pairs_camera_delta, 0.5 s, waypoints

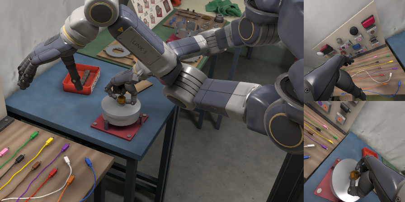R -103 3 1206, -9 81 58, -89 -32 31, 19, tips 17 23 106, 17 71 107, 6 43 70, -10 40 62, -22 40 56. L -227 -42 822, -9 81 58, 99 12 -1, 96, tips 15 12 123, 21 -106 124, 4 -106 125, -13 -107 122, -28 -104 102. Base. Camera 803, 9 -81 -58

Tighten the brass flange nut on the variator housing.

R: position x=-1 y=-1 z=+0 rotation rx=+4.5 ry=-41.4 rz=-29.5 grip=+1 thumb thumb_x=+0 thumb_y=+0 thumb_z=+0 index index_x=+0 index_y=+0 index_z=+0 middle middle_x=+0 middle_y=+0 middle_z=+3 ring ring_x=+0 ring_y=+0 ring_z=+4 little little_x=+0 little_y=+0 little_z=+2 | L: position x=+1 y=+0 z=+0 rotation rx=+0.0 ry=+0.0 rz=+0.1 | base forward=+0 left=+0 turn_left=+0.0
